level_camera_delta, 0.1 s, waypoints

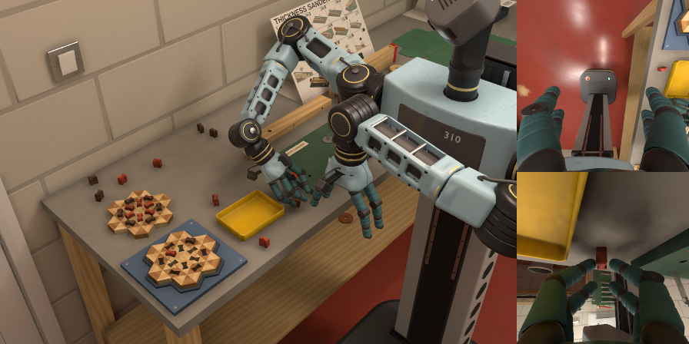R 79 962 1133, 62 74 -24, 36 0 93, 17, tips 19 -16 131, 19 16 131, -19 16 131, -19 -16 131. L 150 756 838, 0 100 0, -70 0 71, 112, tips 19 66 131, 19 -66 131, -19 -66 131, -19 66 131. Base. Camera 1001, -2 61 79, 100 3 0

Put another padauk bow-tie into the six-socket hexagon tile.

R500500500500499501490t500505500i500495500m500496500r500505500 L501499501500500500500 B501500500
